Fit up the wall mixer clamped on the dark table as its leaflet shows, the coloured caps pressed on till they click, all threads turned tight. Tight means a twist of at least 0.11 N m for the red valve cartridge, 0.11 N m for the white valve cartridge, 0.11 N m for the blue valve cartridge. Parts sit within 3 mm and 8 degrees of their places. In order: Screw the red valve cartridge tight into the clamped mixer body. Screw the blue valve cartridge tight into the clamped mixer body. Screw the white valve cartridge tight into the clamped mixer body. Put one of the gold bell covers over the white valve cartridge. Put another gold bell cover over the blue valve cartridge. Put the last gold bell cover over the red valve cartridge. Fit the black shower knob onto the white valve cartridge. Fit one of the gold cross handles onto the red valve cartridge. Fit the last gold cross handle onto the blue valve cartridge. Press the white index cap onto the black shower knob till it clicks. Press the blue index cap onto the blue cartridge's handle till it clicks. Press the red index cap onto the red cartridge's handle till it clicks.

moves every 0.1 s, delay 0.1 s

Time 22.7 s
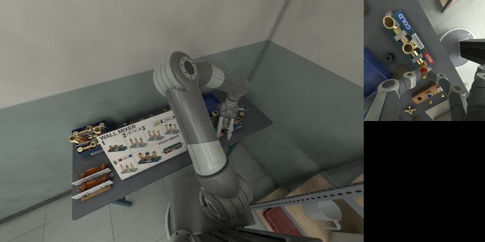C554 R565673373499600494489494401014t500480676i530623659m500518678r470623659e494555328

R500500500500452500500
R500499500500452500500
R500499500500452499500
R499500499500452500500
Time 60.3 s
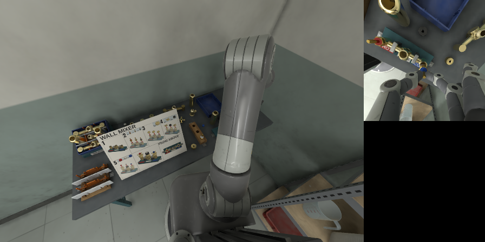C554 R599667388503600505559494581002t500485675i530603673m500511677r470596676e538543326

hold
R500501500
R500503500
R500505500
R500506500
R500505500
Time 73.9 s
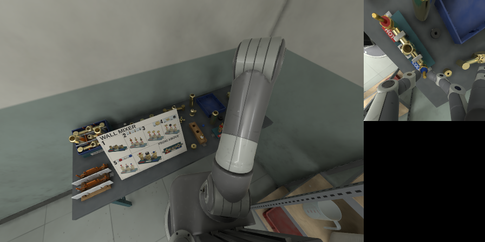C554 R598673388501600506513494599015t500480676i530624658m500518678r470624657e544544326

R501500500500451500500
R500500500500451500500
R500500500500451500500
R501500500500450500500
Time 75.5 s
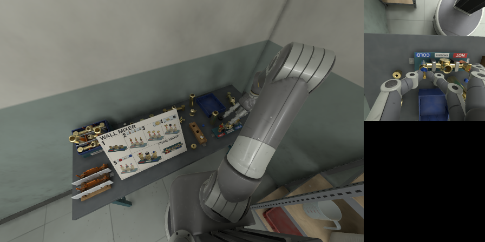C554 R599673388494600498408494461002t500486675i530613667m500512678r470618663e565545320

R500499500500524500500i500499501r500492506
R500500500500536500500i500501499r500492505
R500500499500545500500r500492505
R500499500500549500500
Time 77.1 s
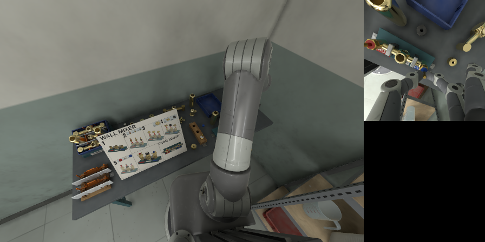C554 R598674388504600504570494572002t500486675i530608671m500512678r470595676e539546329

R500500499500549500500
R500500499499549500500
R500500499499550500500
R500500499500550500500
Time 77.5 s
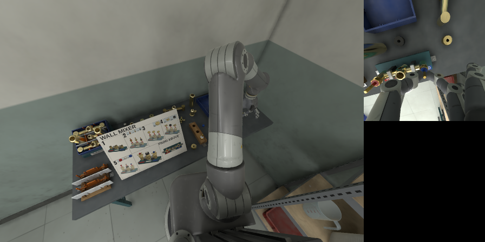C554 R598674388506600500600494503002t500486675i530608671m500512678r470595676e529552335

R500500499500550500500
R500500499500549500500
R500500499500549500500e484525516
R500500499500550501500
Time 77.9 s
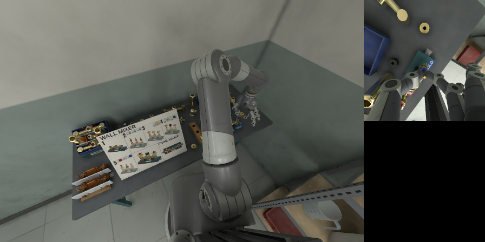C554 R598674388505600496574494433002t500486675i530608671m500512678r470595676e521560342

R500500499500550501500
R500500499500549501500
R500500499499548500500
R500500499499540500500
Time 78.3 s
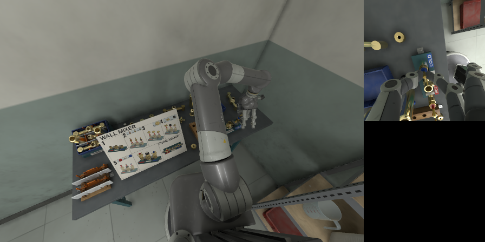C554 R599674388500600494507494400002t500486675i530608671m500512678r470595676e516571348

R500500499500530500500t500514494m500479490
R500500499501518500500t500505498m500493497
R499500499500508500500t500499500m500501500
R499500500500503500500t500498500m500502500
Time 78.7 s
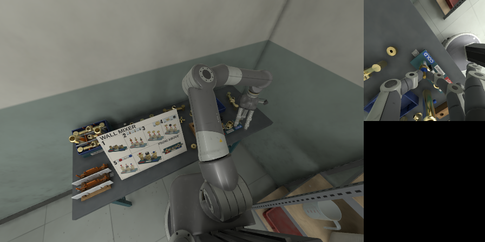C554 R599674388498600495468494405004t500485676i530608671m500512678r470595676e514577351

Rt500497500m500503500
Rt500497500m500503500
hold
R500500500500498500500i500503498m500502500r500505497
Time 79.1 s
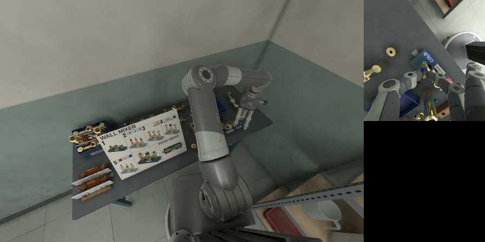C554 R598674388498600495466494406011t500482676i530608671m500516678r470595676e514578351

R500500500500487500500i500508494m500502500r500516491
R500500500500475500500t500499500i500511492r500517491
R500499499500462500500i500508494r500516490
R500499499500453500500i500506495r500514490
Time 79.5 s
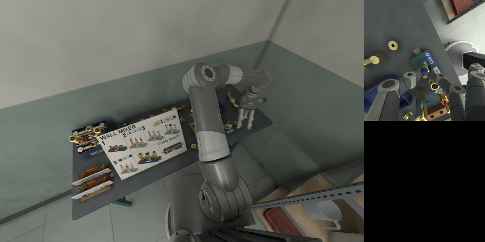C554 R598674388500600494493494400014t500481676i530614666m500518678r470611668e515575350

R500499500500449500500i500505496r500511491e508479489
R500500500500448500500i500505496r500508494
R499500500500448500500
R500499499500449500500i500505495r500502498
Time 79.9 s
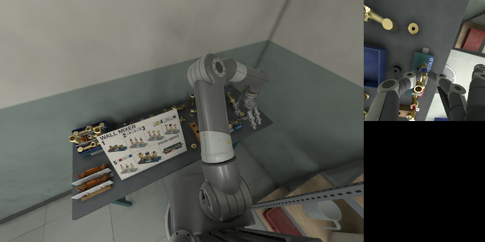C554 R599674388504600496566494425014t500480676i530620661m500518678r470624658e519565345

R499499499500449500500i500504496
R500500499500448500500i500504496
R500500499501448500500i500503497
R500500499501449500500
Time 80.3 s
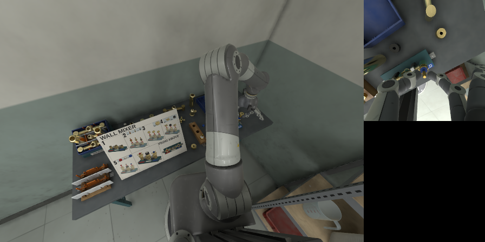C554 R598674388506600500600494496014t500480676i530620661m500518678r470624657e526555338

R500499499500449500500
R500499500500449500500i500503497
R500500500500449500500i500503497e521489488
R501500499500449500500i500503497
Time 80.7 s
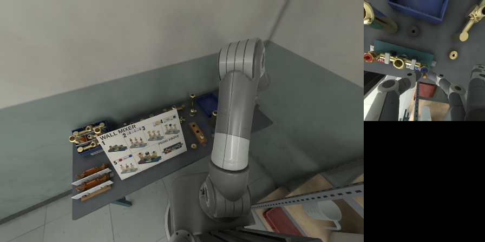C554 R598674388504600504573494568014t500480676i530618663m500518678r470625657e536547331

R501500499500448500500i500503497
R501500500500448500500
R501499500501449500500i500505496
R500500500500449500500
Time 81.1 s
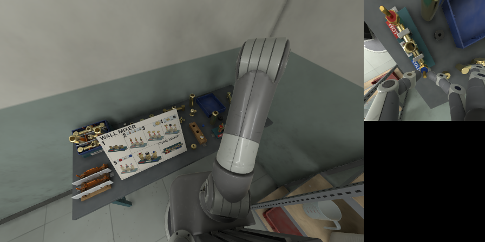C554 R598674388500600506502494600014t500480676i530616665m500518678r470625657e546544326

R500500500500448500500i500506495
R501500501500448500500i500505496e518501495
R501499500500449500500i500505496
R500500500500449500500t500504500m500496500
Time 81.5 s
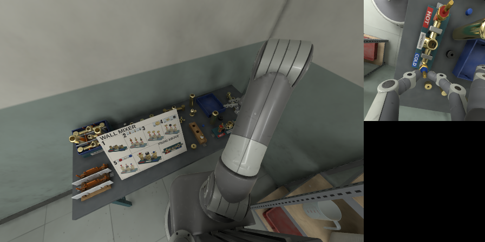C554 R599674388496600504429494570014t500480676i530622659m500518678r470625657e555543322

R500500500500448500500t500505500m500495500
R500500501500450500500m500495500
R500500501500459500500t500505500m500495500
R500500500500469500500t500501500m500499500
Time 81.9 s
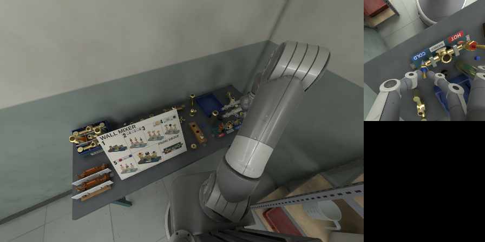C554 R599674388494600501400494501007t500484676i530623659m500514678r470625657e563544320

R500500500500483500500t500507497i500499500m500489495r500497503
Rt500513494i500496503m500478489r500494505
Rt500518491i500493505m500471485r500493506
Rt500515493i500494505m500476488r500492506
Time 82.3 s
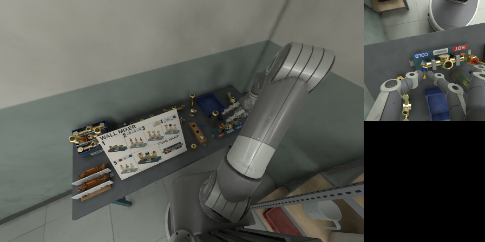C554 R599674388494600499402494480003t500486675i530616664m500512678r470621660e565545319

Rt500510496i500495503m500484493r500492506
Rt500507497i500497502m500488495r500492506
Rr500492505
R499499501r500492505
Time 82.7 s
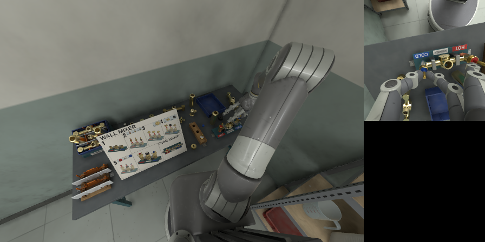C554 R599674388494600499402494480003t500486675i530606672m500512678r470611667e565545320

Rr500492505
Rt500509497i500502498m500486494r500492505
Rt500511496m500483493r500492504
Rt500513495m500480491
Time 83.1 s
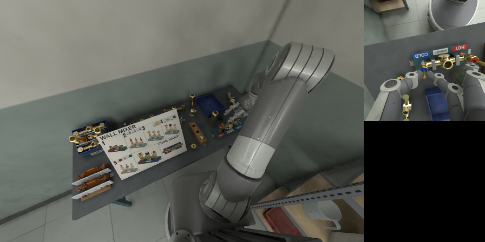C554 R598674388494600499402494480004t500485676i530604673m500512678r470601673e565545320

R500499500500506500500t500516493m500476488r500496502
R500499500500517500500t500517492m500474486r500497501
R499499500500530500500t500518491m500472485
R500499500500542500500e486498504
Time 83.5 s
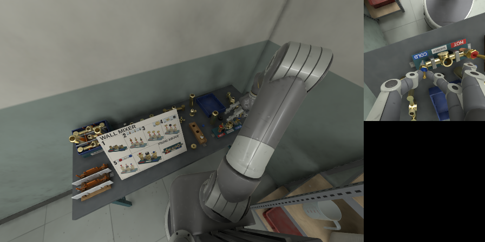C554 R598674388494600500400494499003t500486675i530602674m500512678r470596676e564545320

R500499500500548500500m500473486
R499499500500550500500t500517492
R500499500500550500500
R500499500500549500500
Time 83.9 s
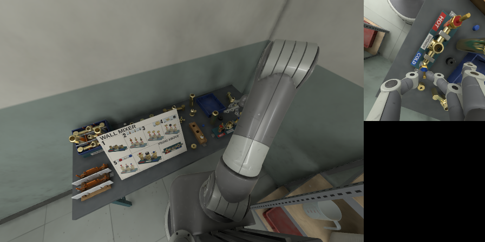C554 R598674388495600504425494566002t500486675i530602674m500512678r470595676e558544322

R500499500500549500500
R500499500500550500500
R500499500500550500500e477502509
R500499500500549500500
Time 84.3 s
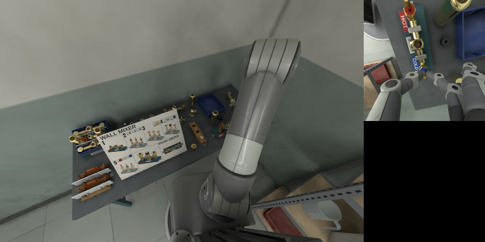C554 R598674388499600506492494599002t500486675i530602674m500512678r470595676e550543324

R500499500500549500500
R500499500500550500500
R500499500499550500500
R500499500499549500500
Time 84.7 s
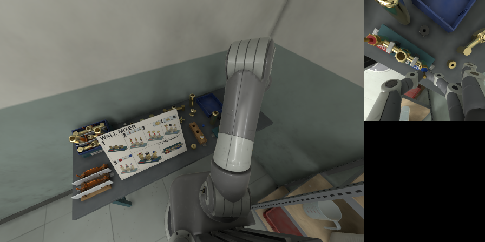C554 R598674388503600505563494577002t500486675i530602674m500512678r470595676e540545328

R500499500500549500500
R500499499500550500500e475515515
R500499499500550500500
R500499500500549500500
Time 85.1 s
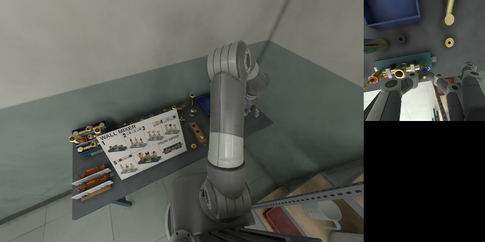C554 R598674388505600501599494512002t500486675i530602674m500512678r470595676e530551335

R500499499500549500500
R500500499499550500500
R500500499499550500500
R500499499500549500500
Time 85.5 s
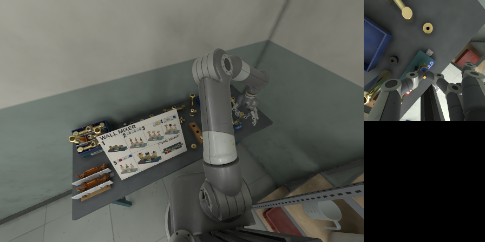C554 R598674388505600496580494440002t500486675i530602674m500512678r470595676e522560341

R500499499500549500500
R499500499500550500500
R499500499500550500500e490526513
R500499499500549501500
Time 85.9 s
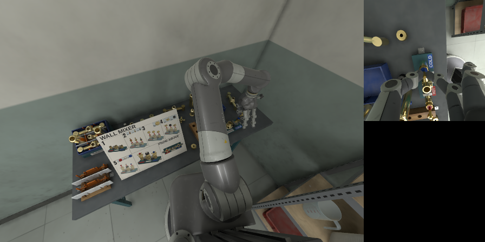C554 R598674388501600494515494401002t500486675i530602674m500512678r470595676e516570347

R499500499500544501500
R499500499500535500500
R499499500500524500500t500509496i500503498m500486494
R499500500500513500500t500501500i500501500m500499500
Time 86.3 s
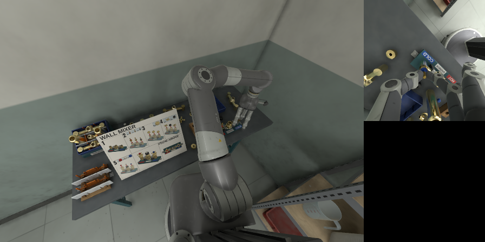C554 R599674388498600495456494410002t500486675i530602674m500512678r470595676e513579352

R499500500500505501500t500499500m500501500
Rt500497500i500501499m500502500
R500500499500500500500t500497499m500503499
Rt500492500i500507496m500508500r500509496
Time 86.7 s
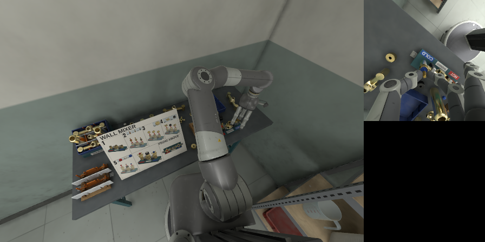C554 R598674389497600495449494414008t500483676i530601674m500515678r470595676e514580352

Rt500486500i500515490m500513500r500519490
Rt500489500i500517488r500520488
Rt500493500i500514489r500516489
R501501500r500512491
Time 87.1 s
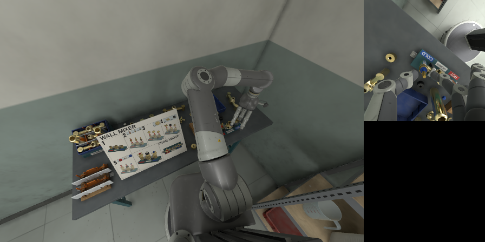C554 R598674388497600495449494414031t500472676i530617664m500526678r470613666e513580352

Ri500506495r500508493
Rr500505496
Rr500502498
Ri500501499r500504496
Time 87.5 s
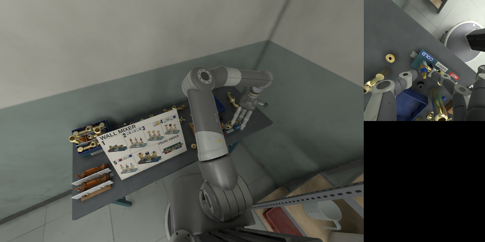C554 R599674388497600495449494414034t500470676i530624658m500528678r470622660e514580352

R500500499500498500500r500503497
R500500500500489500500r500503497
R500499500500477500500r500504496
R499499500500464500500
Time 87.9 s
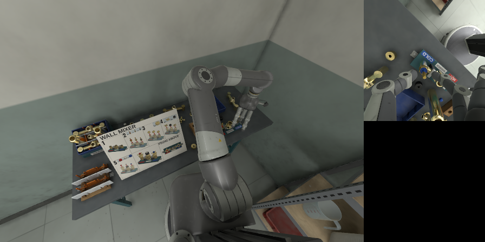C554 R599674388497600495460494409034t500470676i530625657m500528678r470622659e514579352

R499500500500455500500
R499500500500451500500
R500500500500451500500r500503498e506480490
R500499500500451500500
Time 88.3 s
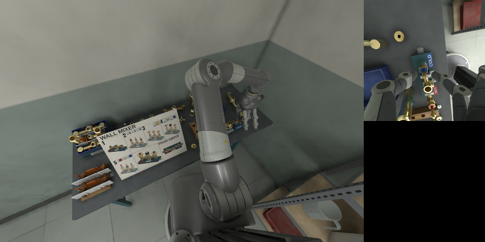C554 R598674388501600494527494404034t500470676i530625657m500528678r470622659e517570348

R499499499500451499500
R499499499501451500500
R499500499500451500500
R500500499500451500500
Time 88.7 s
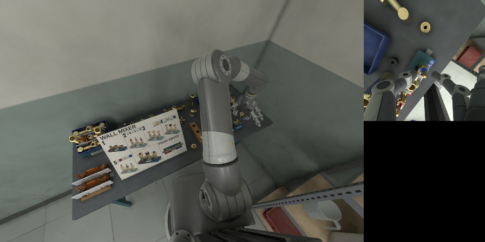C554 R598674388505600497586494450034t500470676i530625657m500528678r470624657e522561342

R500500500500451500500
R501499499500452500500
R500499499500452500500
R500499500501451500500
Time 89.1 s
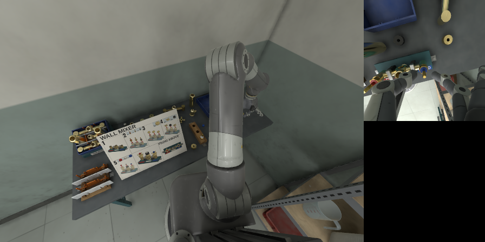C554 R599674388506600501597494523034t500470676i530625657m500528678r470625657e530552336

R500500500501451500500
R501500499500451500500e520491489
R501500499500451500500
R500500500500451500500
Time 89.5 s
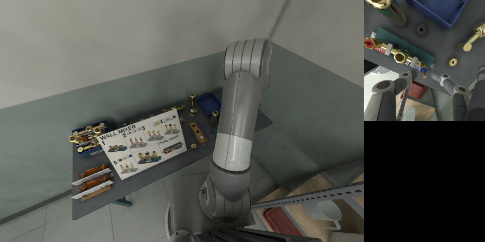C554 R599674388503600505554494584034t500470676i530625657m500528678r470625657e539546329

R501499500500453500500
R501499500500461500500
R500501500500471500500
R500503500499484500500
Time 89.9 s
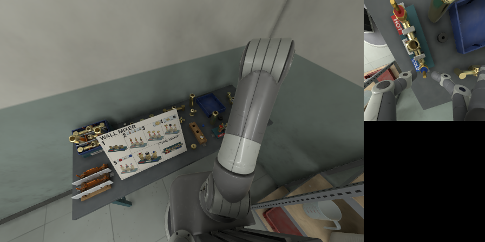C554 R599674388500600506492494599034t500470676i530625657m500528678r470625657e548544325

R500507500498495500500
R500512500497500500500
R499515501497501499500
R500513501497501499500
